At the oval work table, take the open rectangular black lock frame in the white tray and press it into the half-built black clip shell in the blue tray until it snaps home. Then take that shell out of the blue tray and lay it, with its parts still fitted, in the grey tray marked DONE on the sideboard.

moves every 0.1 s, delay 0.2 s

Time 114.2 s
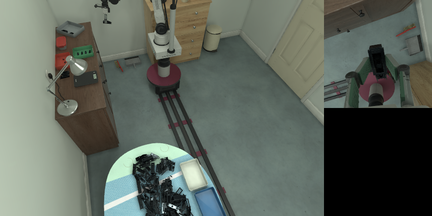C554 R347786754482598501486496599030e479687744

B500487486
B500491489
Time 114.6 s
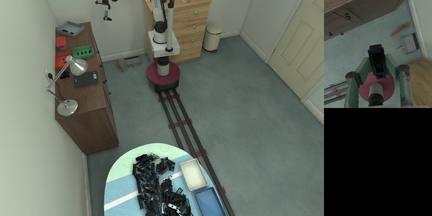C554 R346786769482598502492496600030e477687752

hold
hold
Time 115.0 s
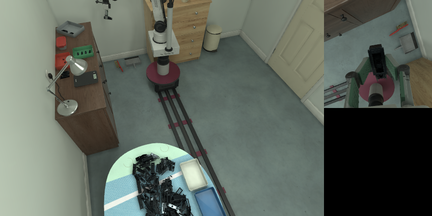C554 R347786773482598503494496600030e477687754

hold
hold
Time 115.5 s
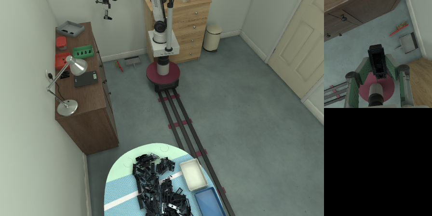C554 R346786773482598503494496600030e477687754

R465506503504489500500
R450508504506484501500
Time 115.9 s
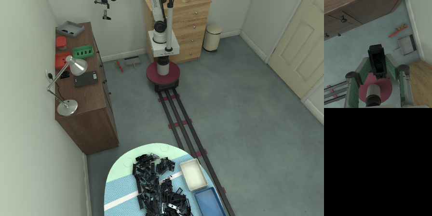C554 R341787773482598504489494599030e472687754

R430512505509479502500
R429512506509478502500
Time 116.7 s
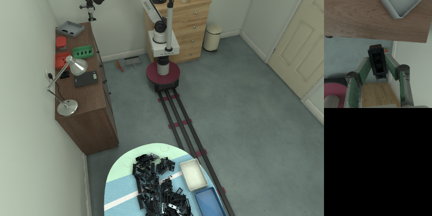C554 R297794776476596512446476580030e435703757

R429512506509478502500
R429512505509479502500
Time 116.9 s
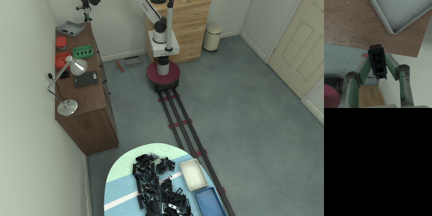C554 R286796777474596514436472572030e426709757

R431515505509480502500
R435520505508482502500
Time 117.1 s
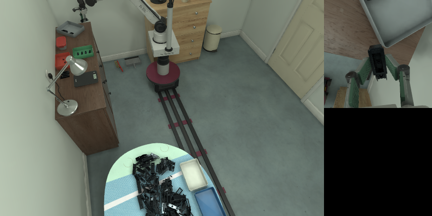C554 R274798778472595515428469562030e417717758

R443526504505487502500
R450529504
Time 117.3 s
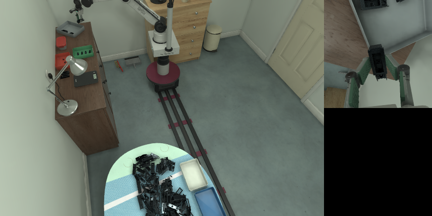C554 R263800779470594516422466552030e408727758

R461528503501497501500
R472523502
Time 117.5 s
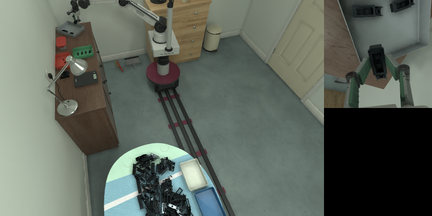C554 R253804780468593517417464543030e400738759

R484515501
R492508500
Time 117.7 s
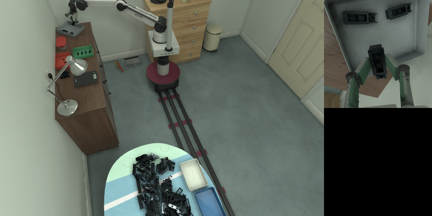C554 R245809780467593517417463541030e394751759

hold
hold
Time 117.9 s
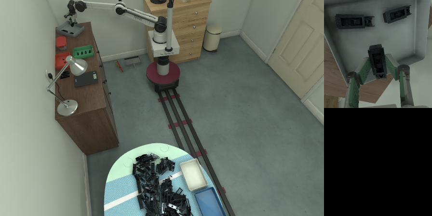C554 R242812780467593517417463541030e390759759

hold
hold
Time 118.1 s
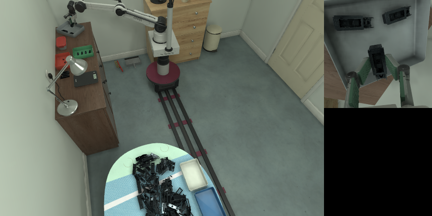C554 R241813780467593517417463541030e390761759

R501504500499495499500
R502508500499490498500
R502513501499487498500
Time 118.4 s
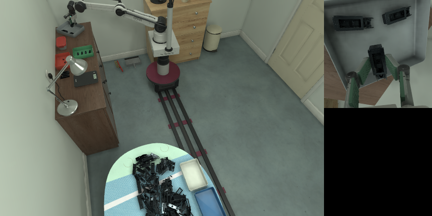C554 R241813780466593517417462541030e390761759

R502517500499486498500
R502524500499490498500
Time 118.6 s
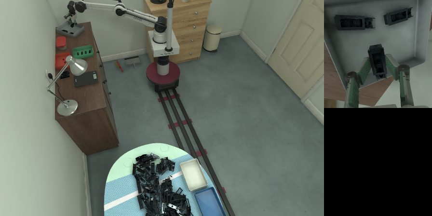C554 R242814780467593515415463537030e390761760

R501529500
R501528500
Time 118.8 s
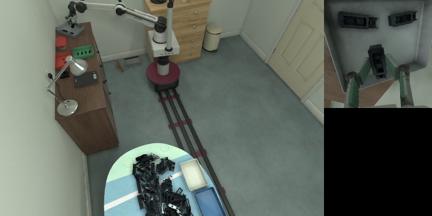C554 R242816780467593512412464530030e390760761

R500524500
R500518500
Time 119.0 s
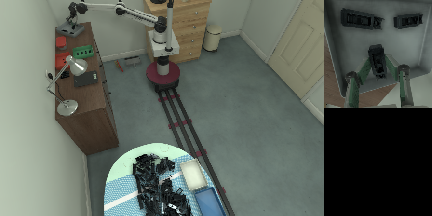C554 R242821780467594510410465527030e390760761

R500513500
hold
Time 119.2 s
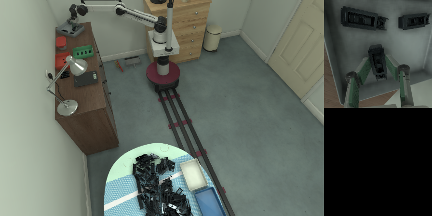C554 R242825780467594510410466526030e390761761

R500504500500500500519
hold
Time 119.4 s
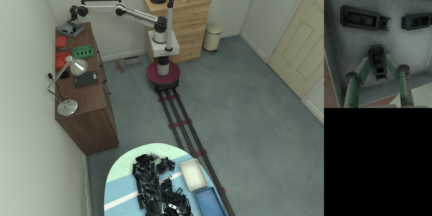C554 R242828780467594510410466526030e390762761

hold
hold
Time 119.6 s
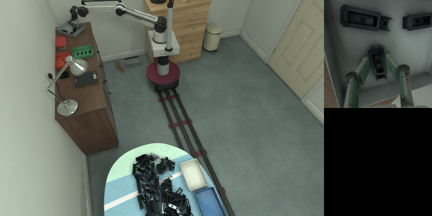C554 R242828780467594510410466526030e390762761

hold
hold
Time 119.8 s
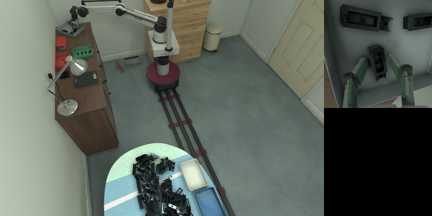C554 R242829780467594510410466526050e390762761

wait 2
R500492500
R500483500
R501468500
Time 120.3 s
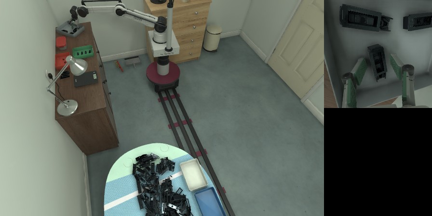C554 R242829780467594510410466526049e390762761

R503455500500500500509
R511446499
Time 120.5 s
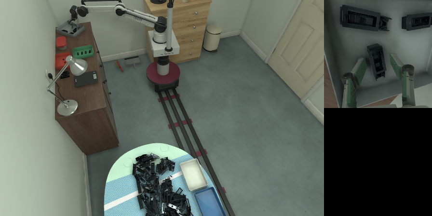C554 R242826780467594510410466526049e390762761

R521444498500500500520
R531447496
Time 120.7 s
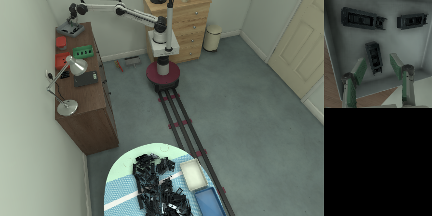C554 R242820780467594510410466526051e390760761

R536452496500500500511
R533463496
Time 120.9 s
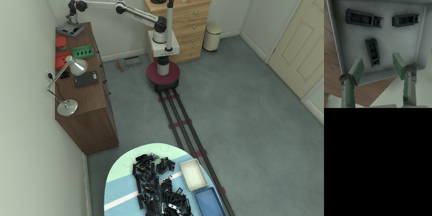C554 R245811780467594510410466526065e393754761

R525474497
R515486498
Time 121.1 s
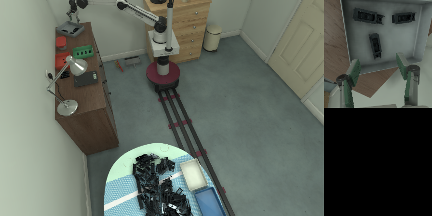C554 R250803779467594510410466526076e398742761

hold
hold
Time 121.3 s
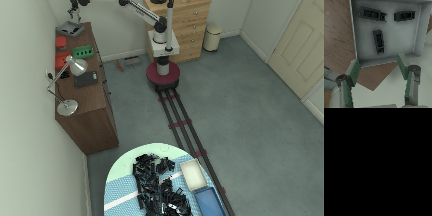C554 R255798779467594510410466526076e403734760

hold
hold
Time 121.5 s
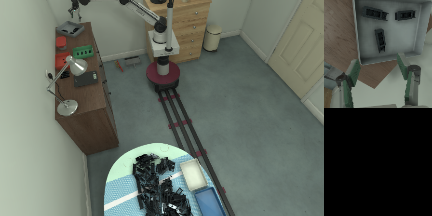C554 R257796779467594510410466526076e405732760

hold
hold
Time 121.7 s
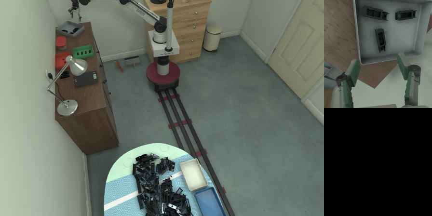C554 R257796779467594510410466526076e405732760

hold
hold
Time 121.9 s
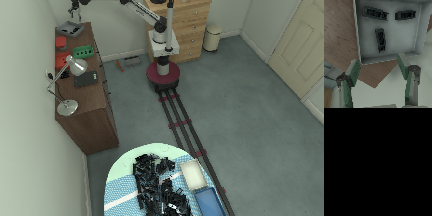C554 R257796779467594510410466526076e405732760

hold
hold
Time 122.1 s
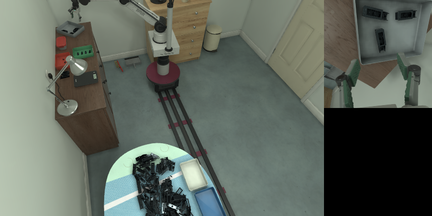C554 R257796779467594510410466526076e405732760

hold
hold
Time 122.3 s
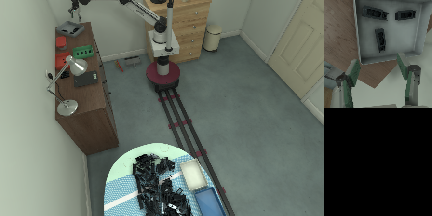C554 R257796779467594510410466526076e405732760

done
